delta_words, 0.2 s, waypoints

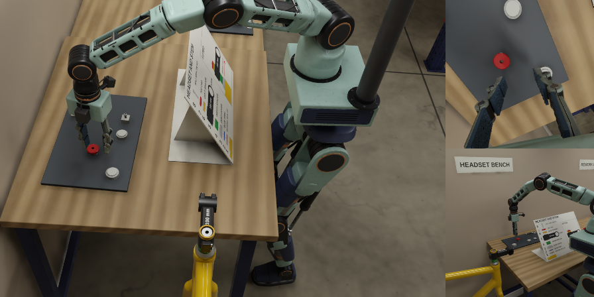R -264 1071 935, 1 100 -1, 96 -1 -27, 52. Base. Camera 1167, 6 75 66, 100 -8 0

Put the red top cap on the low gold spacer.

R left 23 down 12 away 23 tipaway 0
